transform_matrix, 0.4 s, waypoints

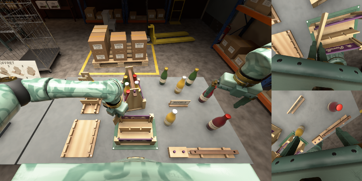R 360 -377 309, -1 0 -100, -48 -88 0, 110. L 347 93 185, 0 0 -100, -46 -89 0, 5. Base. Head 0 52. Camera 107 0 692, 62 0 -78, 0 -100 0
right matrix: 0.879 -0.476 -0.006 0.360 -0.476 -0.879 0.003 -0.377 -0.006 0.000 -1.000 0.309; gripper: 0.110
left matrix: 0.887 -0.463 0.004 0.347 -0.463 -0.887 0.001 0.093 0.003 -0.003 -1.000 0.185; gripper: 0.005
base: 0.000 0.000 0.000
head: 0.000 0.900

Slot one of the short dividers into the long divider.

right matrix: 0.879 -0.476 -0.005 0.360 -0.476 -0.879 0.004 -0.377 -0.006 -0.001 -1.000 0.309
left matrix: 1.000 -0.005 -0.006 0.293 -0.005 -1.000 -0.001 -0.030 -0.006 0.001 -1.000 0.167; gripper: 0.000
